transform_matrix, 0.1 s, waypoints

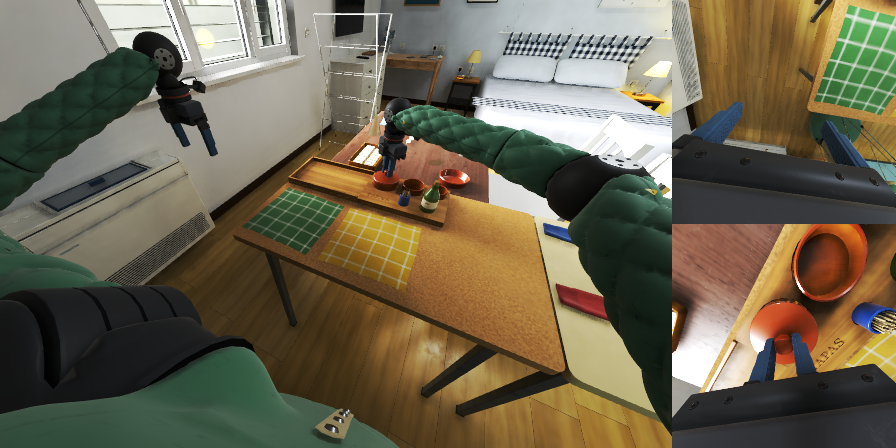R 888 237 79, 0 0 -100, -64 -77 0, 24. L 486 693 240, 0 0 -100, 0 -100 0, 110. Base. Camera 133 48 527, 63 35 -69, 48 -88 0
right matrix: 0.767 -0.641 0.001 0.888 -0.641 -0.767 0.003 0.237 -0.001 -0.003 -1.000 0.079; gripper: 0.024
left matrix: 1.000 0.000 -0.001 0.486 0.000 -1.000 -0.001 0.693 -0.001 0.001 -1.000 0.240; gripper: 0.110
base: 0.000 0.000 0.000

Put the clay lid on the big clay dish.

right matrix: 0.768 -0.641 0.003 0.888 -0.641 -0.768 0.003 0.237 0.000 -0.004 -1.000 0.078; gripper: 0.035
left matrix: 1.000 0.000 -0.001 0.487 0.000 -1.000 0.000 0.693 -0.001 0.000 -1.000 0.240
base: 0.000 0.001 0.000
